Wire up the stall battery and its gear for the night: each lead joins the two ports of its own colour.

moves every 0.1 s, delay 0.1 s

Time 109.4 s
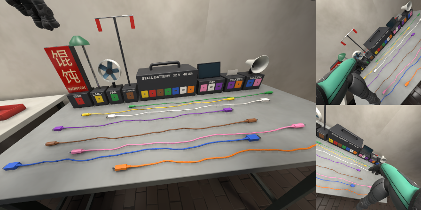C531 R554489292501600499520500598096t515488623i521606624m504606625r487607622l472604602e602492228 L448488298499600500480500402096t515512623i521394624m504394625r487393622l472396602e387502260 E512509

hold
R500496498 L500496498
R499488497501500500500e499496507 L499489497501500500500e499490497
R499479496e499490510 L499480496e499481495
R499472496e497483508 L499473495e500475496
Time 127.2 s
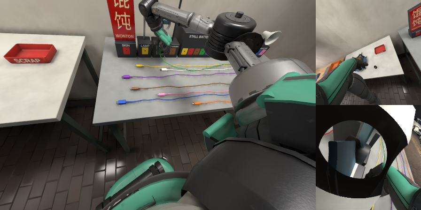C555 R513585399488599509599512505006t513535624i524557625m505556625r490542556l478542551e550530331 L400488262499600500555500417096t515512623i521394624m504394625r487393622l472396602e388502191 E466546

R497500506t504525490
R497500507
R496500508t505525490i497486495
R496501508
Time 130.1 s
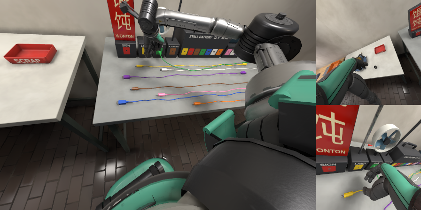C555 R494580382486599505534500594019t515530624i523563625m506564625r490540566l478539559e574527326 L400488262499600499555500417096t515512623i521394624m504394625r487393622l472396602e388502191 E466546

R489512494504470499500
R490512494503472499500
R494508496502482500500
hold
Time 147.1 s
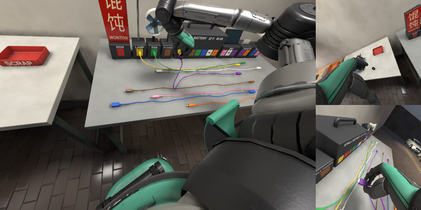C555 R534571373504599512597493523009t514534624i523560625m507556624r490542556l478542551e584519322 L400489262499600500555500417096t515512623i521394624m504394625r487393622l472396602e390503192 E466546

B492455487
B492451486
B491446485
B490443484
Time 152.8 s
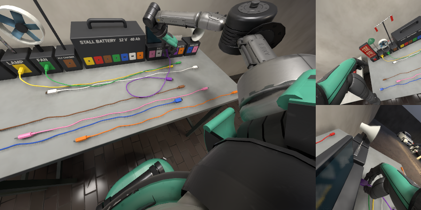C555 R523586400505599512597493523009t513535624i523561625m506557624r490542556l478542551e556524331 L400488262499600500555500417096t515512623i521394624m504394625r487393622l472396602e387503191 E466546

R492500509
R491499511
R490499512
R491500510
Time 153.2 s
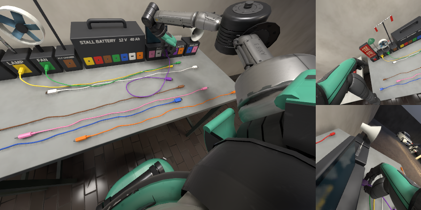C555 R522586402505599511597493523009t513536624i523562626m506558624r490542556l478542551e553524331 L400488262499600500555500417096t515512623i521394624m504394625r487393622l472396602e387503191 E466546

hold
hold
hold
R497500501r500501500
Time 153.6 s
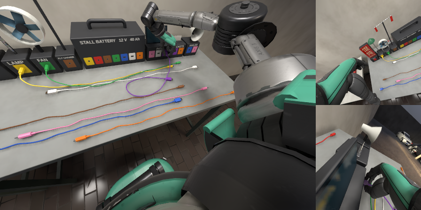C555 R522586402505599511597492523009t512537624i523562626m506559624r490542556l478542551e552524332 L400488262499600500555500417096t515512623i521394624m504394625r487393622l472396602e387503191 E466546

R502500495t505516494i499489496m500492497r500500502l500499501
R503500494t503502499i500497499m500500499r500499503l501499503
R501499495t502493501i500503500m500506501r500498508l501498507
R500494495t501491501m500507501r500499505l500498505
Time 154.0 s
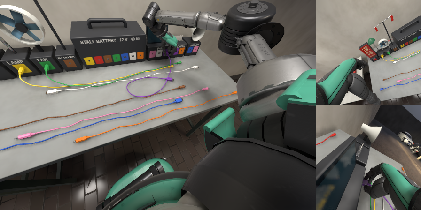C555 R523586400504599512597493524011t515535624i524563626m507560624r490542558l479541552e557523330 L400489262499600499555500417096t515512623i521394624m504394625r487393622l472396602e387503190 E466546

R501488493t500491501i499502499m500507501l500499503e505491498
R503481485500499500500t500496500m500503500r500500502l500500502
R501477476500497500500
R485479467499491500500r500500502
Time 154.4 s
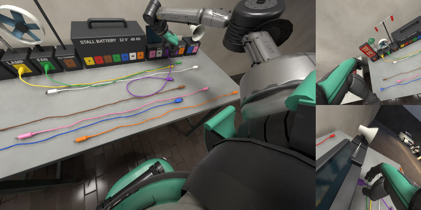C555 R524580395504599513597493525024t515527625i523566625m507567625r490541564l478539557e563519328 L400489262499600499555500417096t515512623i521394624m504394625r487393622l472396602e388503190 E466546

R465484462499486500500r500500502l500500502
R450491462499482500500
R444497465499480500500r500499501
R442501467499479500500
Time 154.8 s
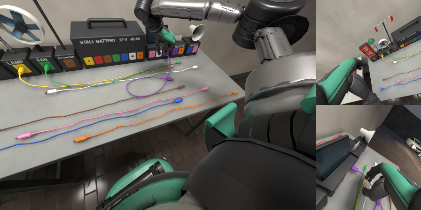C555 R508574381501599512589494544024t515528624i523566625m507566625r490541566l478539560e561517328 L400489262499600499555500417096t515512623i521394624m504394625r487393622l472396602e387503191 E466546

R442502468499479500500
R443501468499479500500e468494502
R443500468499479501500e469492500
R443500468499480501500
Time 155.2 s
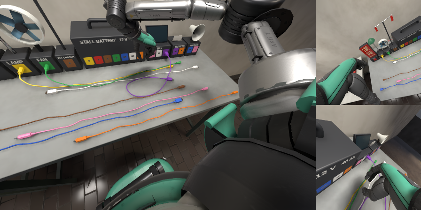C555 R484575367498599511572494569024t515528624i523566625m507566625r490540566l478539560e548514329 L400489262499600499555500417096t515512623i521394624m504394625r487393622l472396602e387503190 E466546

R443501468499480501500
R443502469500480501500
R443501469500479501500
R443501469499479500500
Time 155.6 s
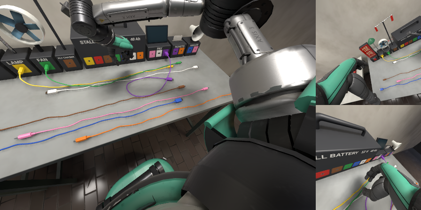C555 R460576354494599509549495587024t515528624i523566625m507566625r490540566l478539560e533514328 L400489262499600499555500417096t515512623i521394624m504394625r487393622l472396602e388503190 E466546

R443501469499479500500
R442501468500479501500
R442501468500480501500
R443502469499479501500
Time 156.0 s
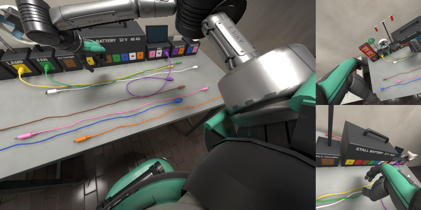C555 R436577341492600506521496598024t515528624i523566625m507566625r490540566l478539560e516515323 L400489262499600499555500417096t515512623i521394624m504394625r487393622l472396602e388503190 E466546

R444504470499478501500
R447510472499478502500
R453516475500478502500
R466519482500480501500
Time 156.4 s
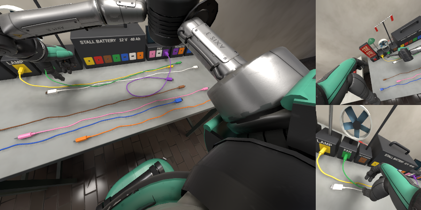C555 R413580328491600501490498599024t515528624i523566625m507566625r490540566l478539560e503519315 L400489262499600499555500417096t515512623i521394624m504394625r487393622l472396602e388503191 E466546

R479518489500485501500
R490511496500492501500
hold
hold
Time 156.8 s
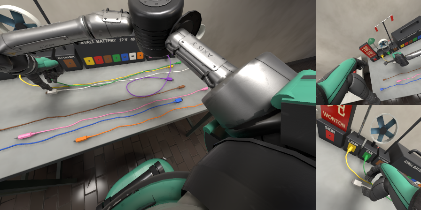C555 R405586324490600500472497596024t515528624i523566625m507566625r490540566l478539560e500522314 L400489262499600499555500417096t515512623i521394624m504394625r487393622l472396602e388503190 E466546

hold
hold
R498510501500495501500
R495519502500490501500
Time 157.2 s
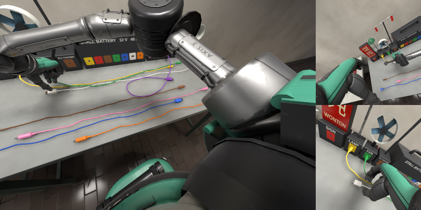C555 R405587324489599500470497595024t515528624i523566625m507566625r490540566l478539560e501523314 L400489262499600499555500417096t515512623i521394624m504394625r487393622l472396602e388503191 E466546

R495522502500490501500
R496517502500494500500
R498514501500497500500
R498510499
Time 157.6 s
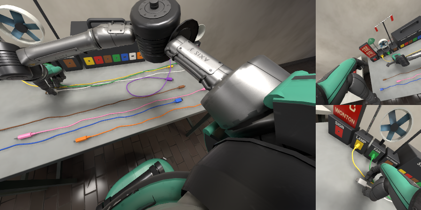C555 R403595324489599498460497592024t515528624i523566625m507566625r490540566l478539560e501527315 L400489262499600499555500417096t515512623i521394624m504394625r487393622l472396602e388503190 E466546

R499505499m500499500
hold
Ri501500501m500500502
R500504498
Rt500503500i501499500m500499501
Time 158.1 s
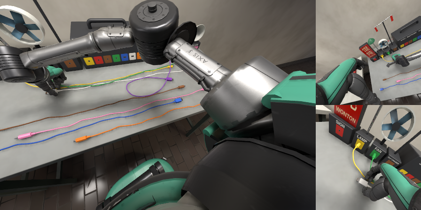C555 R402595325489599499460496592023t515528624i523565625m506565624r490540566l478539560e500527315 L400489262499600499555500417096t515512623i521394624m504394625r487393622l472396602e387503191 E466546

Rt500505500i500495500m500496501
Ri500494500m500499501
Rt500504500m500501500
Rt500501500i500499500m500499500
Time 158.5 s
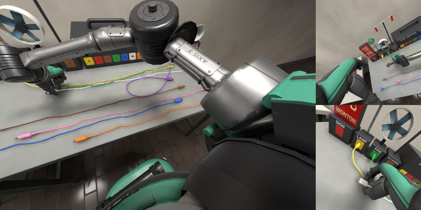C555 R402595325489599500460496592017t515531624i524562626m507564625r490540566l478539560e500527315 L400489262499600499555500417096t515512623i521394624m504394625r487393622l472396602e387503191 E466546

Rt501511497i499494498m500494499r500500499l501500499
Rt502520493i498490496m499490497r500500497l501500497
Rt503525490i497487495m499487496
Ri497486495m499488496r500500497
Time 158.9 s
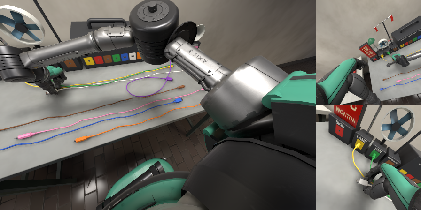C555 R402595325489599499460496592011t513536623i524562626m506562624r490540564l479539558e500527315 L400489262499600499555500417096t515512623i521394624m504394625r487393622l472396602e387503190 E466546

Rr500500497l500500498
Rl501500498
Rr500500497l501501498
Rt505521492i498485495r500500497l500501498
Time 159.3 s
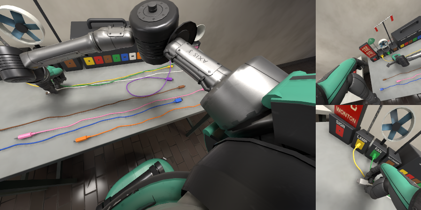C555 R402595325489599499460496592009t513537623i524562626m506560623r490540561l479540555e500527315 L400489262499600499555500417096t515512623i521394624m504394625r487393622l472396602e387503191 E466546

R501502498499501500500
R502494498499505500500r500501497l500500498
R503483499499511500500
R505467501499518501500t505522491i497484494m499490496l500501498
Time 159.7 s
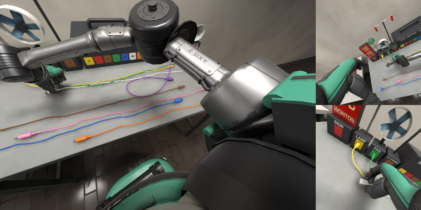C555 R403592324488599499467497594009t513537623i524562626m506559624r491541557l479540553e500526314 L400489262499600499555500417096t515512623i521394624m504394625r487393622l472396602e388503190 E466546

R509458501500523502500
R517456501500527502500i497484495r499501499e499483496
R527459501500529502500
R540466502500531502500
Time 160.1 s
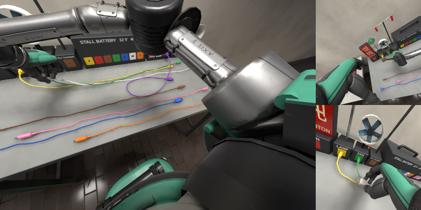C555 R410575325485599504503496600008t513536623i524562626m505558624r490541556l478541552e500518313 L400488262499600499555500417096t515512623i521394624m504394625r487393622l472396602e388502191 E466546

R551473503500531502500i497484494r500502499
R558480504500530501500
R561485506500530501500e528476511
R562492511500529500500e531467507 Le500500499
